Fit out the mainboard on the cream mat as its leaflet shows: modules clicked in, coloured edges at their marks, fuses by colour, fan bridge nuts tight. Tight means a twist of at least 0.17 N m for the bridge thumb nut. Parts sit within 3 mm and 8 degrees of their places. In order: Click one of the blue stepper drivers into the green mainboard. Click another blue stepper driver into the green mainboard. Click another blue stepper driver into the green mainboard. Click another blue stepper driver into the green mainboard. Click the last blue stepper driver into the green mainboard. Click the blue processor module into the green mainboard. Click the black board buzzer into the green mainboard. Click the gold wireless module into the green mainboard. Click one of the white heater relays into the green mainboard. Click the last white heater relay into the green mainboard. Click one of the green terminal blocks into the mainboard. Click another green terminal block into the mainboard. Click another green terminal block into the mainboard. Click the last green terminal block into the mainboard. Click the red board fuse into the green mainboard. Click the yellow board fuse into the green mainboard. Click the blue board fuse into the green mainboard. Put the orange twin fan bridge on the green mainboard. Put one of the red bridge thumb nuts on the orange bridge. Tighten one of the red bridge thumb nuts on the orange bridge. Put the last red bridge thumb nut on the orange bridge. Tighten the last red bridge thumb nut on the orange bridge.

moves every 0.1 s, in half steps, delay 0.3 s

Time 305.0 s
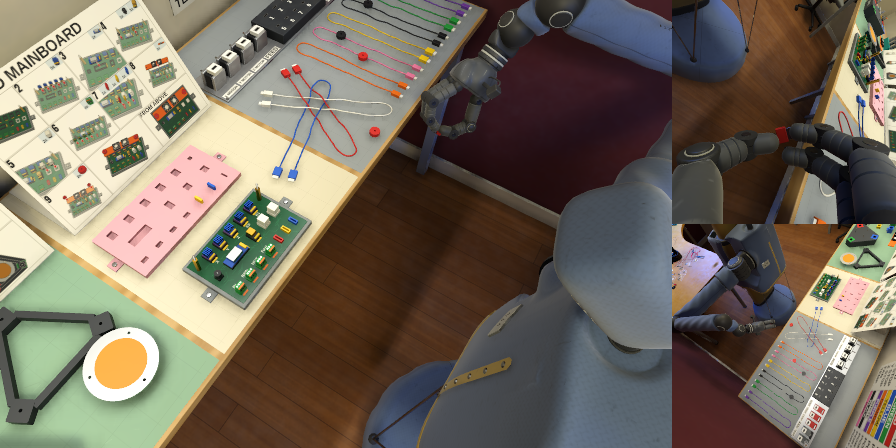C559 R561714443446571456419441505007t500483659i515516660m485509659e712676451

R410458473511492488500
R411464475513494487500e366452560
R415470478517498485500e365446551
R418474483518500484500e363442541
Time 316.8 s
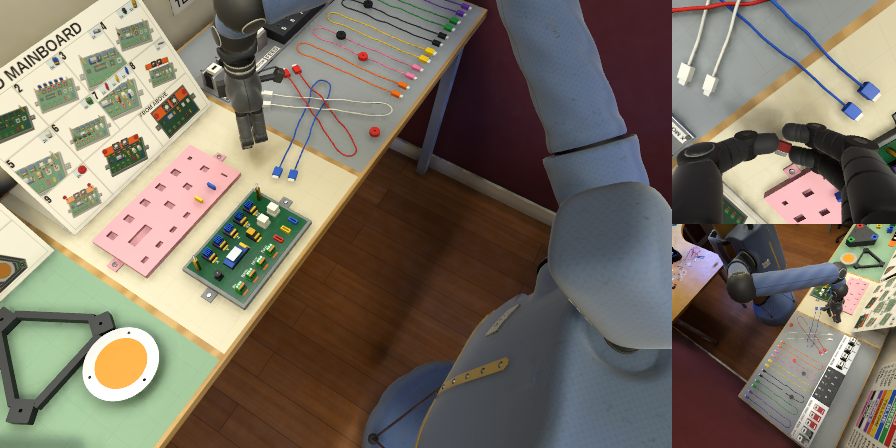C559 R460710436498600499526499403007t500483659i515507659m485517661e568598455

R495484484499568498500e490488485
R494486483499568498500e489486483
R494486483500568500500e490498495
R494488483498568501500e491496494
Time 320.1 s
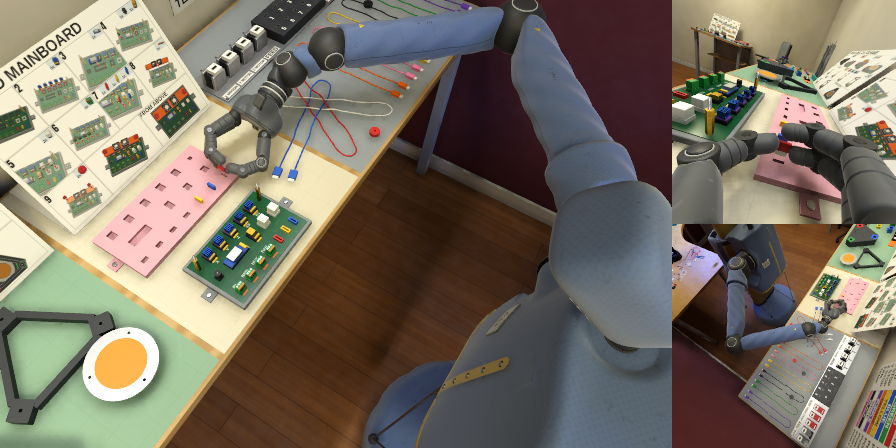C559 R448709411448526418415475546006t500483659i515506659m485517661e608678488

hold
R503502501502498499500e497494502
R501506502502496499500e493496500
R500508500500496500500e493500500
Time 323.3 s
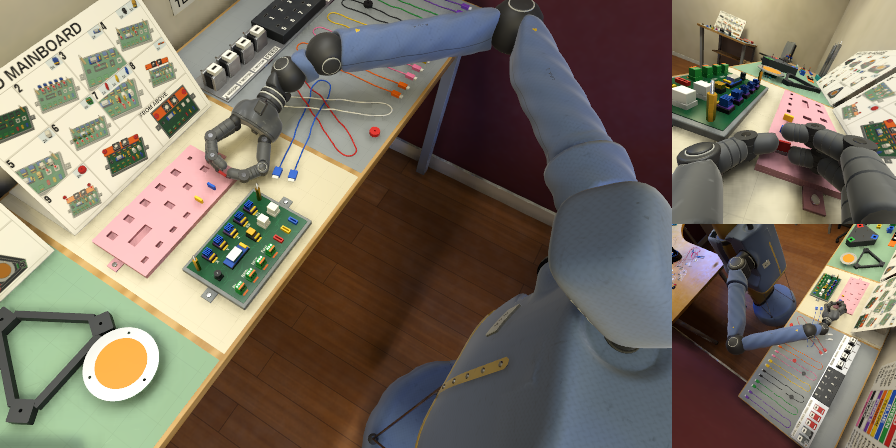C559 R448714411450526417414472543006t500482660i515506659m485516660e607678488

R501498502
R503498501
hold
Rt500503498m500497498
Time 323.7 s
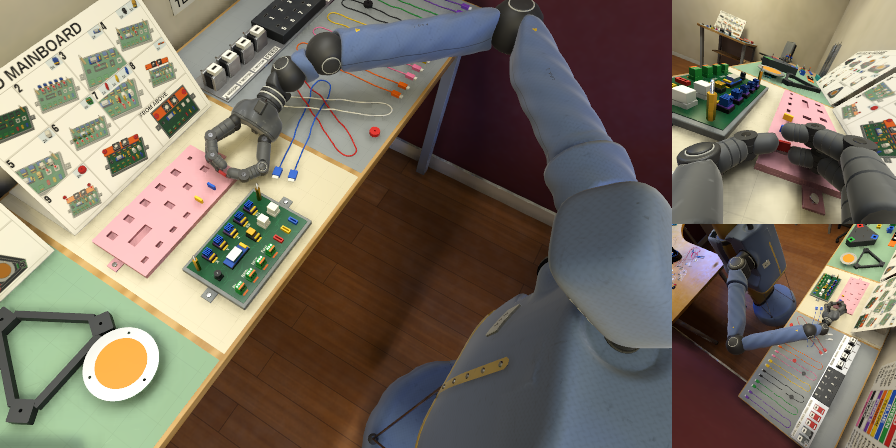C559 R448714411450526417414472543006t500482660i515506659m485516660e607678488

Rt500501499m500499499
Rt500499500i500501500m500501500
R500498500t500497500i500503500m500502500
Rt500496500i500504500m500504500
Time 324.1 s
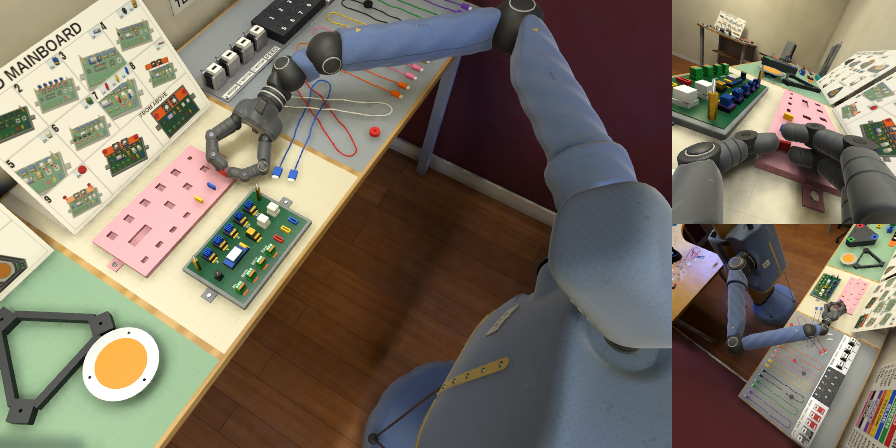C559 R448714412450526417414472543006t500482660i515506659m485516660e607678488

Rt500495500i500505500m500505500
Rt500498500i500510501m500505500
Rt500500499i500509501m500501500
Ri500507501m500499500
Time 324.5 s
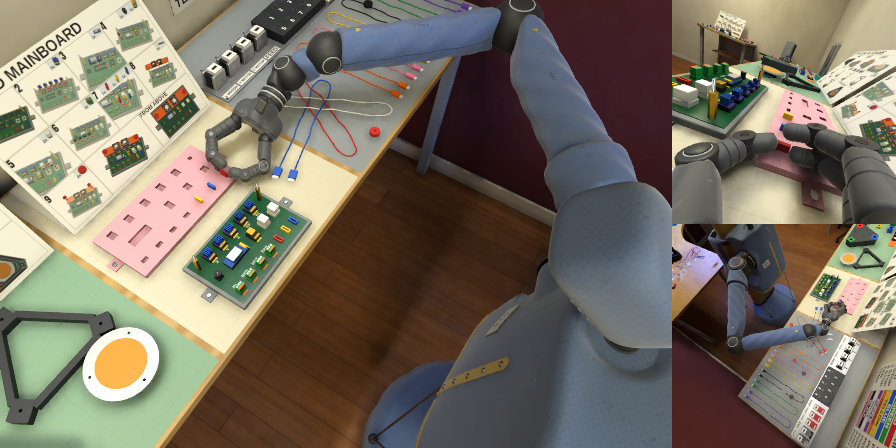C559 R448714412450526417414472543011t500480660i515508659m485518660e607678488

Rm500498500
hold
hold
R503494501
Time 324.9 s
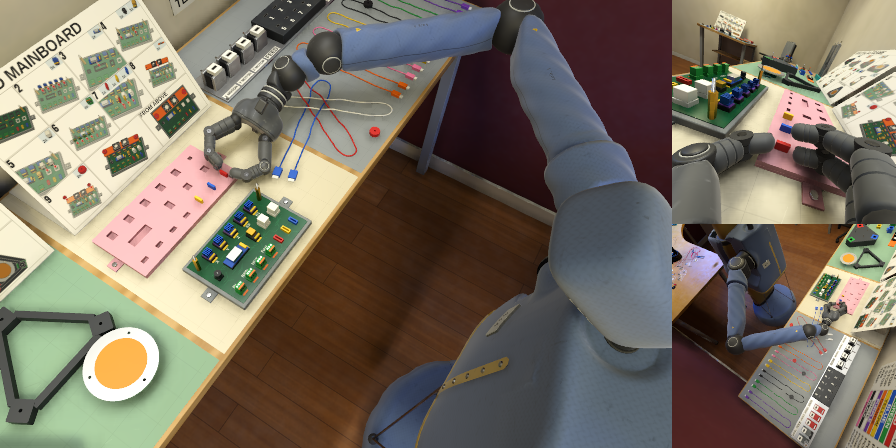C559 R448714412450526417414472543019t500478659i515518660m485521660e607678488

R505490504
R505486504
R505482504502500499500
R508470509505500497500
R511460514511500495500t500499500i500502500m500501500
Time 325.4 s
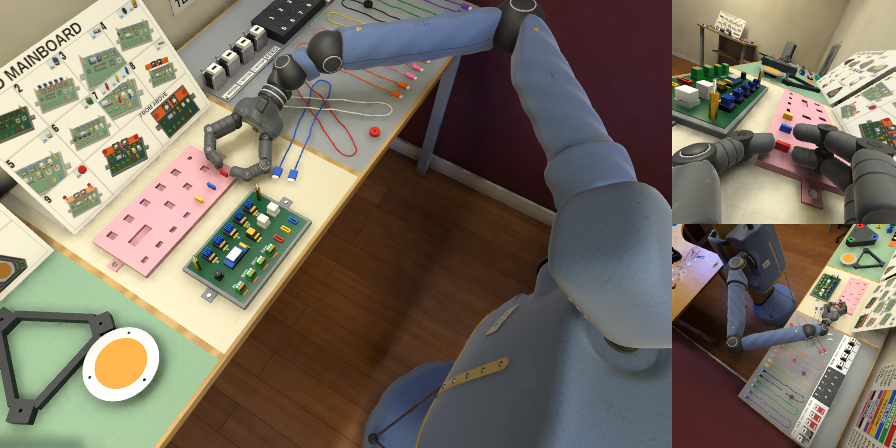C559 R449713412450526417414472543019t500478659i515519660m485520660e608678488

R508462509528500488500e488446500
R504468502545500477500i500501500e456432494
R501474497553494472500e425420490
R500482496552488474500e409404479
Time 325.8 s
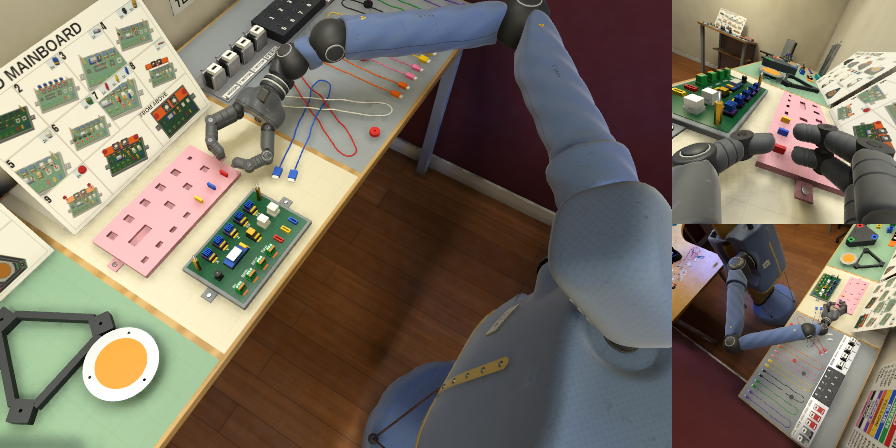C559 R450708415451530418414472542019t500478659i515520660m485520660e609674488

R497488495551484475500
R497490495552482477500
R496490493556470479500
R496492490558458483500
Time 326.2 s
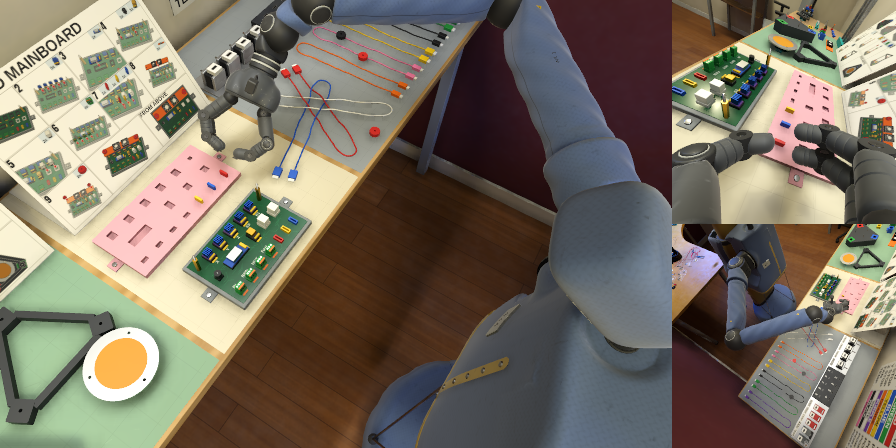C559 R451704416461562432408475530021t500478658i515521660m485521660e597658486

R495494489559448485500e377360409
R496496490559434492500e382374402
R496496490556418498500e400400407
R499500491548408505500e428422422
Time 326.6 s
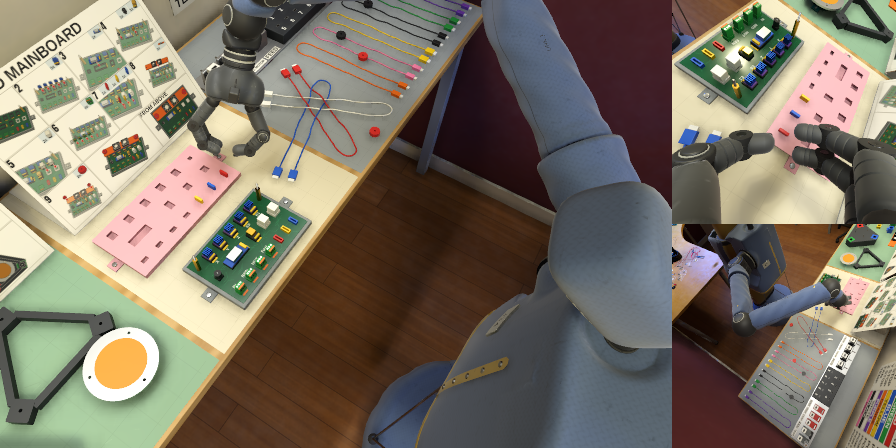C559 R451703415483587454402481501021t500478658i515521660m485521660e575633475

R497504492536404508500e457440442
R499504494520400506500e475456459
R500506496509400504500
R499504494503402501500e486476473
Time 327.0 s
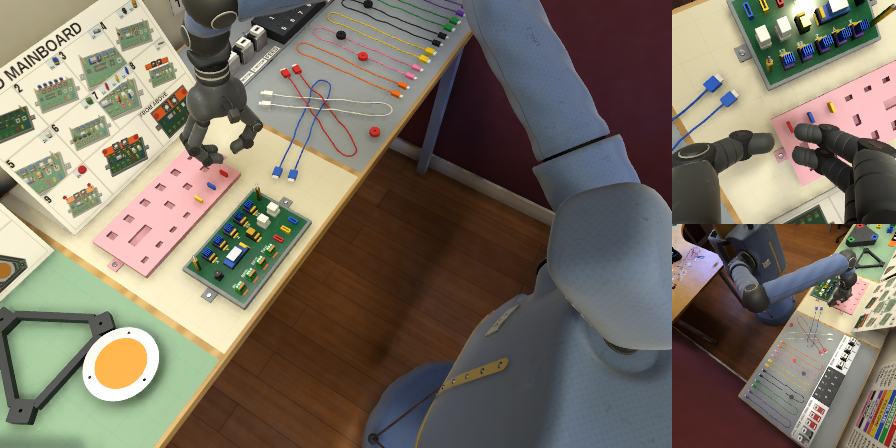C559 R451703415500599485418491444021t500478659i515521660m485521660e556611458

R500504496500404500500
R499502494499404498500
R500504496499402498500e482474471
R498506497499402498500
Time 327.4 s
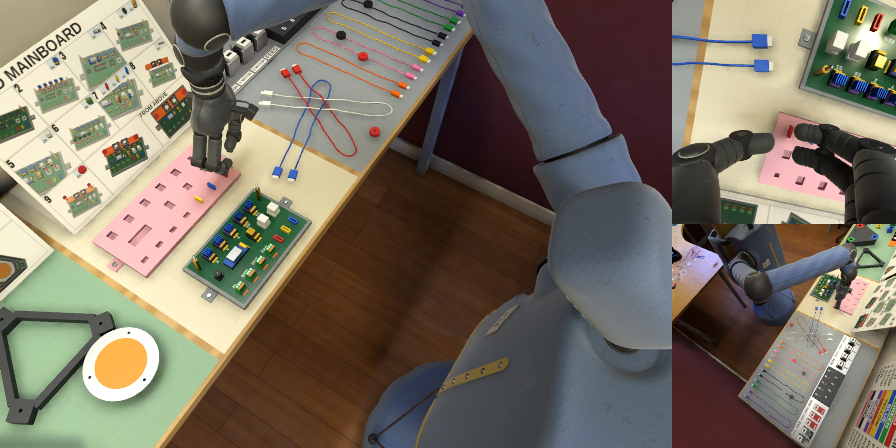C559 R450705414502600494476495403021t500478659i515521660m485521660e553603451

R500504496500400500500
R500506496500400500500e487474468
R500504496500398500500
R500502496499398498500
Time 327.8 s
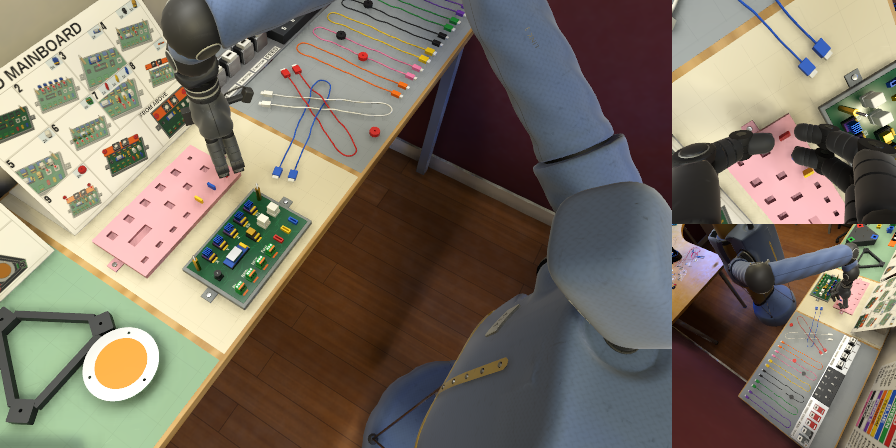C559 R450706414506600496546494411021t500478659i515521660m485521660e550597445

R501504497499400498500e494472468
R501504497500400500500
R502502496500400500500
R502502496500398500500e501472476
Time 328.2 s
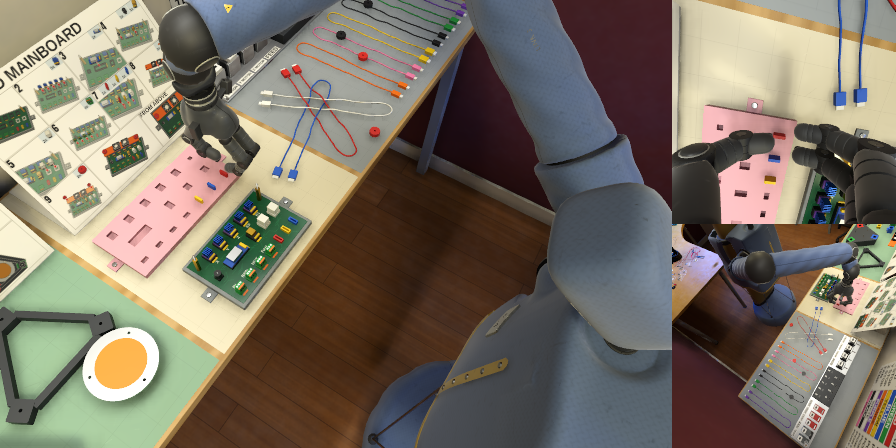C559 R450708413508600500594493466021t500478659i515521660m485521660e548591438

R500504496499398498500
R501502497499400498500
R503504498497400499500e512478481
R501502497498400501500
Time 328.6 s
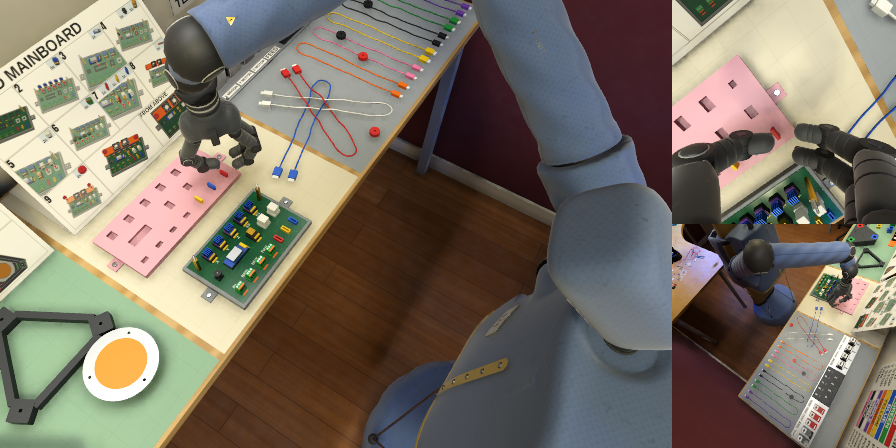C559 R450709413506600505592493539021t500478659i515521660m485521660e548584432

R502502496500398500500
R501502497500398500500
R502502499497400499500
R502502499497410499500e510512524
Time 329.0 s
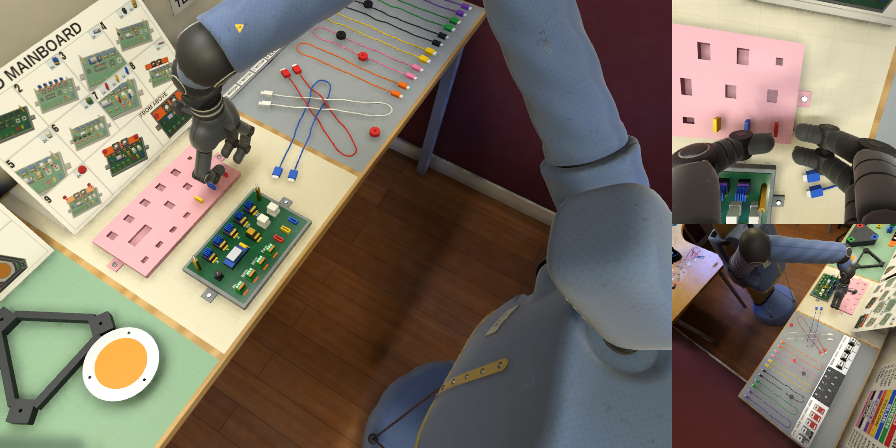C559 R450710413502600506541493591021t500478659i515521660m485521660e550578427

R502500499500422500500e509530544
R500500500500442500500
R501498497500464500500
R500496496500484500500
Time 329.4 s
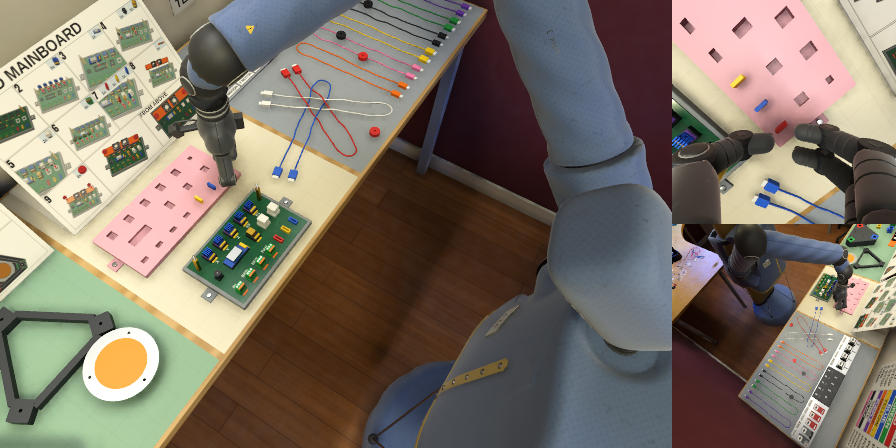C559 R450711413497600505471494596021t500478659i515521660m485521660e553576426

hold
R500498500500500500500
hold
R501498497
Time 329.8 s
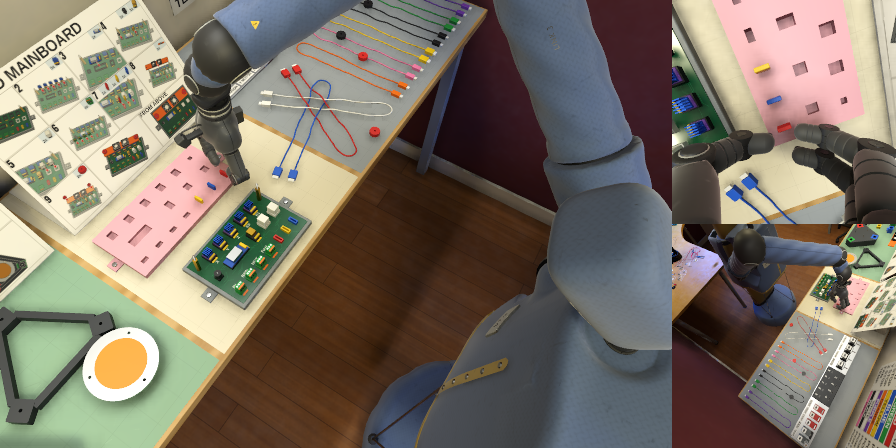C559 R450711413496600504444495583021t500478659i515521660m485521660e554577429

R500504496499502498500
R498510497497502499500
R496514498
R499514498
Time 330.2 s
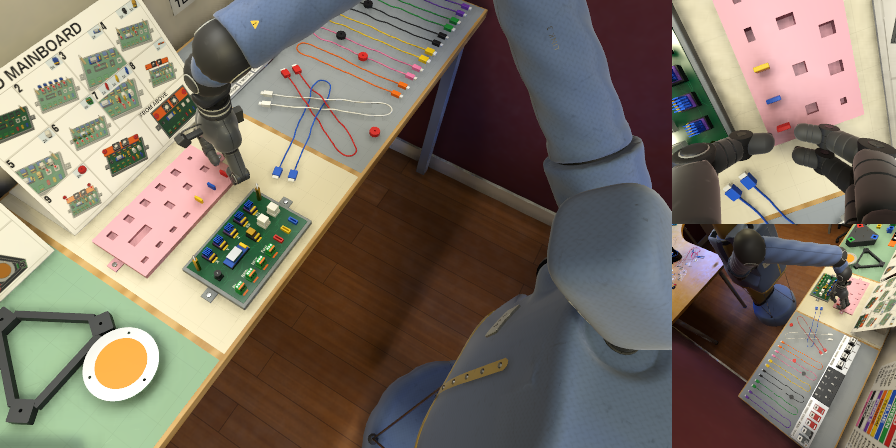C559 R450712413496600504444495582021t500478659i515521660m485521660e554578429

R500510496
R501508497
R499504498
hold
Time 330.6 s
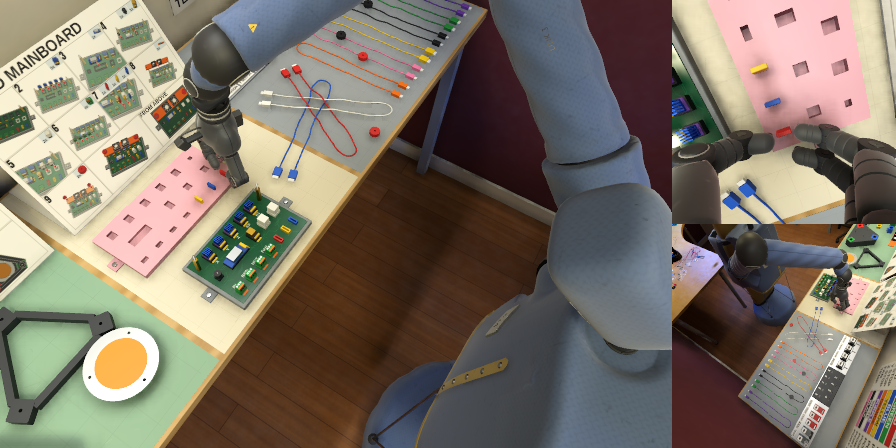C559 R449715413496600502444496583021t500478658i515521660m485521660e553580431

R501498497
hold
hold
hold
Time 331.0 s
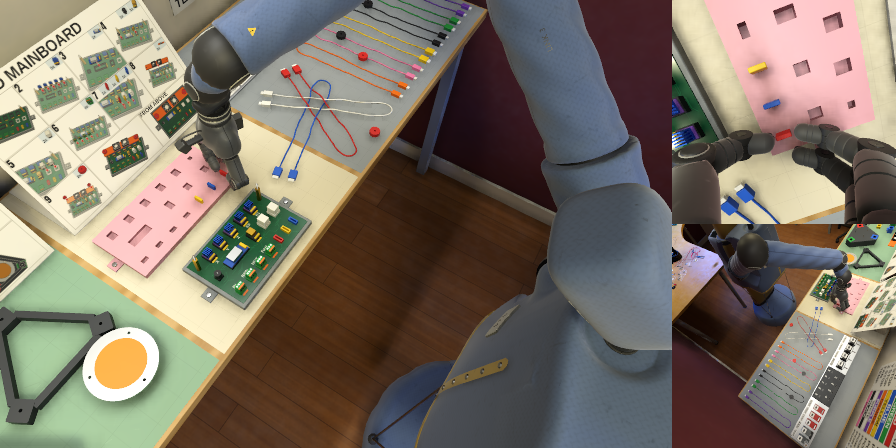C559 R449716413496600502444496583021t500478659i515521660m485521660e552580431

hold
Rt500505500i500496500m500496500
Ri500495500m500495500
Rt500505500i500495500m500495500
Rt500499500i500499500m500495500
Rm500495500
R500498496m500495500
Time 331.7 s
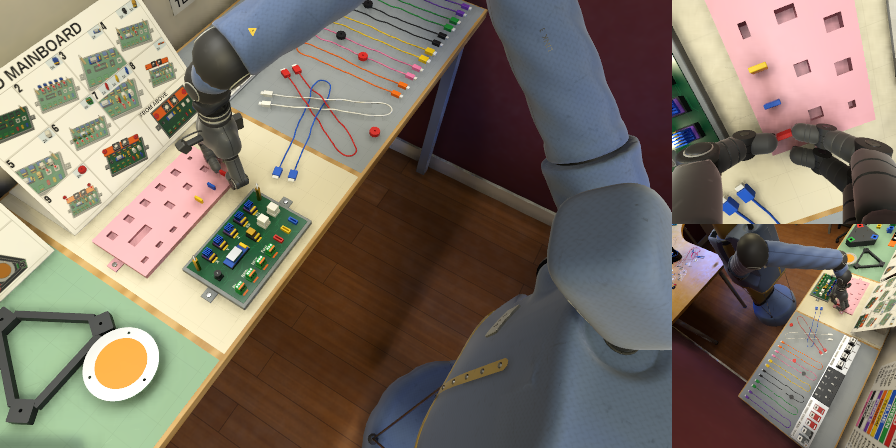C559 R449716413496600502444496583013t500481659i515518660m485517660e552580431

Rm500495500
Rm500495500
Rt500502499i500498499m500500499
Rt500503499i500497499m500500499
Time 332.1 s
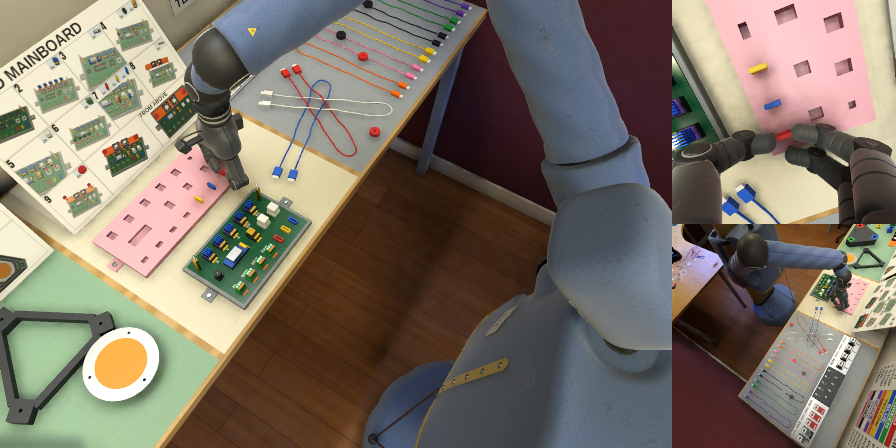C559 R449716413496600502444496583012t500480659i515518660m485511660e552580431

Ri500498499m500501499
Ri500497499
hold
R502492499m500499500
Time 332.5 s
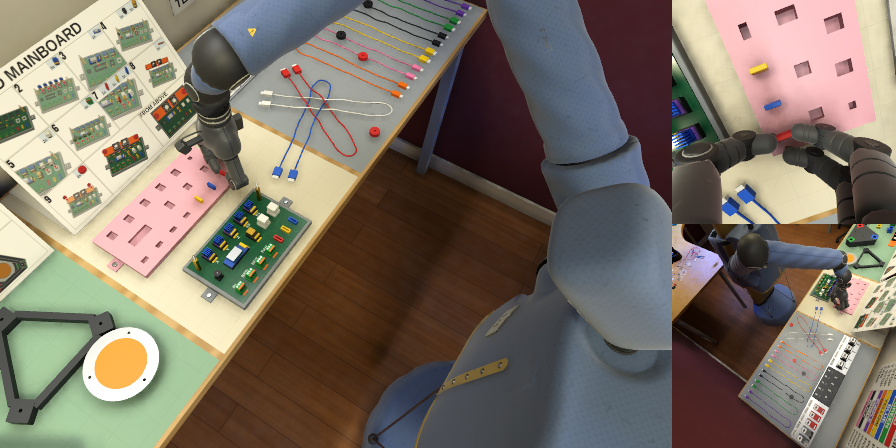C559 R449716413496600502444496583009t500481658i515517660m485509659e552580431

R502486499
R501482497t500502499
R499480498
R499482498500502500500
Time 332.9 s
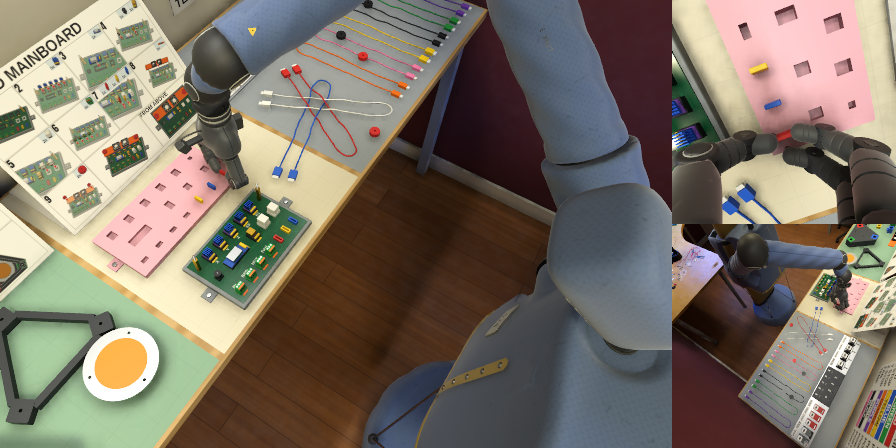C559 R449716413496600502444496583009t500482658i515517660m485509659e553580431

R499484498
hold
R501494497
hold
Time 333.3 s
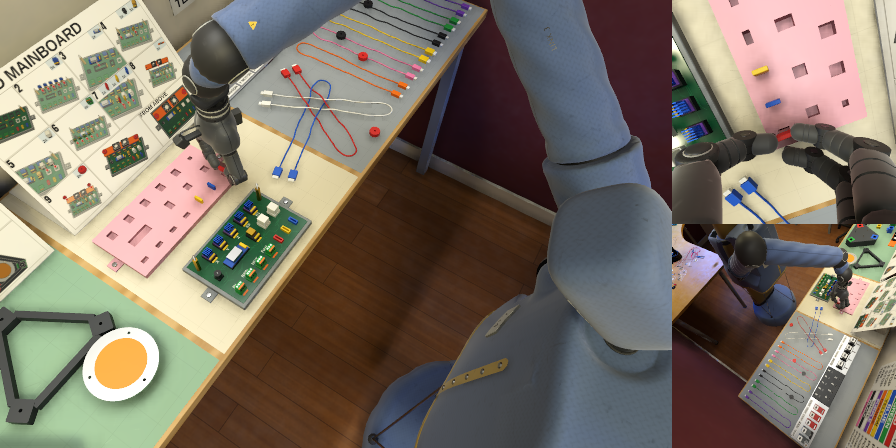C559 R449712413496600502445496583008t500482658i515517660m485509659e554579430

hold
R501486497
R504472495
R514452482
R527440464499500503500
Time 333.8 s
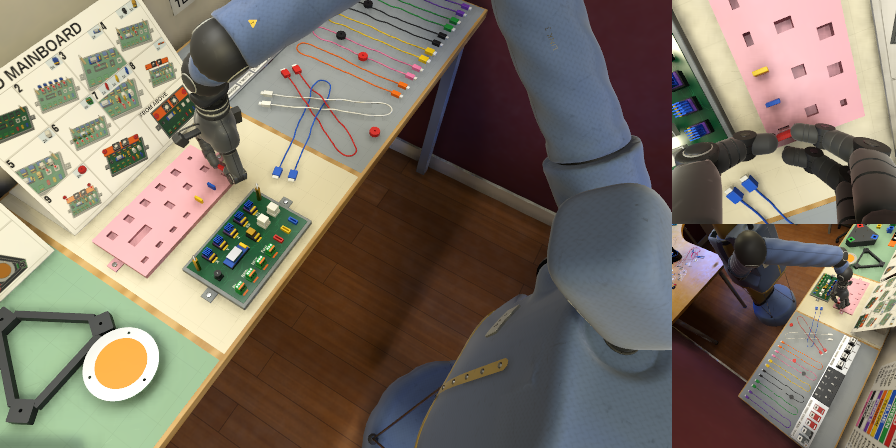C559 R449712413496600502445496584008t500482658i515517660m485509659e554579430

R540442447499500506500
R554456436499502506500
R559472428499502506500
R559484425499502506500t500503499i500496499
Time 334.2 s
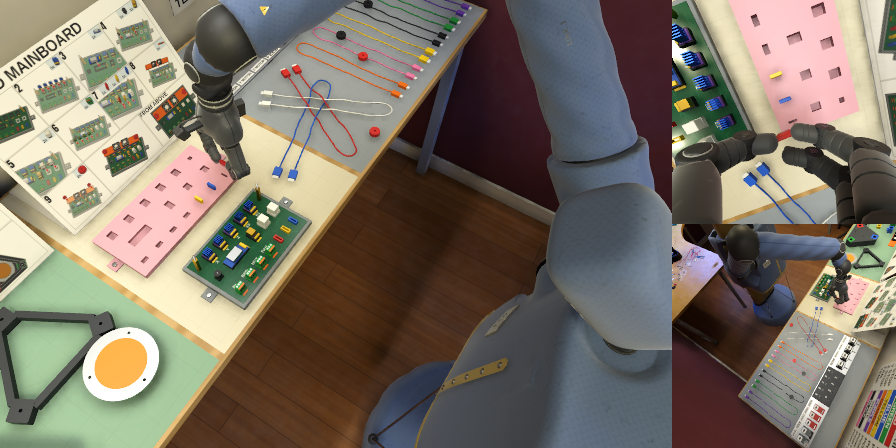C559 R453702408495600502445495584008t500482658i515517660m485509659e559574429

R559494425499502506500m500499500e534488505
R559504425499502506500e528490504
R559516425499502506500t500503499i500496498e519498507
R557530429498502504500t500504499i500495498m500499500e506506510
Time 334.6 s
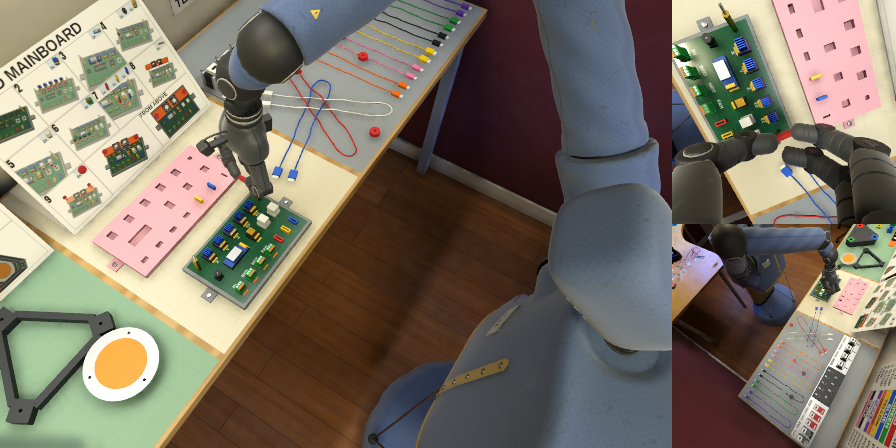C559 R465696393490599502447493584008t500482658i515517660m485509659e570569430

R546544441498502504500e491512513
R534554455e480518513
R520548476498500501500
R508532490
